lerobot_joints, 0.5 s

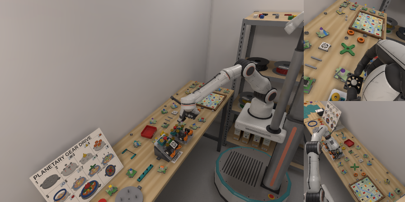R joints -60 39 75 -65 110 131, 488 441 121, 35 6 -93, -4 -100 -8, 19, tips 24 39 155, 24 94 156, 9 64 89, -14 61 79, -31 60 72. Torso joints 504. Base. Camera -60 1421 1004, 54 -65 -54, -80 -60 -8
{"j1.pos": -59.9, "j2.pos": 38.6, "j3.pos": 74.8, "j4.pos": -65.0, "j5.pos": 109.5, "j6.pos": 130.7, "grip.pos": 14, "thumb_x.pos": 24.2, "thumb_y.pos": 38.8, "thumb_z.pos": 154.6, "index_x.pos": 24.5, "index_y.pos": 93.7, "index_z.pos": 156.4, "middle_x.pos": 8.8, "middle_y.pos": 64.1, "middle_z.pos": 88.5, "ring_x.pos": -14.1, "ring_y.pos": 60.9, "ring_z.pos": 79.2, "little_x.pos": -31.3, "little_y.pos": 59.6, "little_z.pos": 71.9, "t1.pos": 504.4, "forward.pos": 0.0, "left.pos": 0.0, "turn_left.pos": 0.0}

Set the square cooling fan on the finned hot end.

{"j1.pos": -65.0, "j2.pos": 44.9, "j3.pos": 68.3, "j4.pos": -63.4, "j5.pos": 111.6, "j6.pos": 133.0, "grip.pos": 3, "thumb_x.pos": 24.9, "thumb_y.pos": 44.6, "thumb_z.pos": 152.6, "index_x.pos": 25.2, "index_y.pos": 88.8, "index_z.pos": 154.9, "middle_x.pos": 8.8, "middle_y.pos": 63.3, "middle_z.pos": 89.0, "ring_x.pos": -14.2, "ring_y.pos": 61.2, "ring_z.pos": 78.7, "little_x.pos": -30.8, "little_y.pos": 59.5, "little_z.pos": 72.0, "t1.pos": 504.5, "forward.pos": 0.0, "left.pos": 0.0, "turn_left.pos": 0.0}
